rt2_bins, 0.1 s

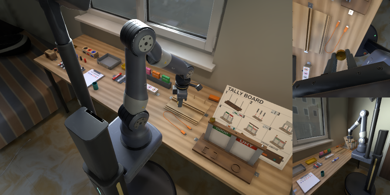R 335 -86 1007, 0 1 -100, -82 -58 -1, 26. Base. Camera -342 -417 1792, 54 45 -71, 61 -79 -4

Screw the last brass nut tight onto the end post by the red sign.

0 129 106 131 128 129 115 252 128 128 128
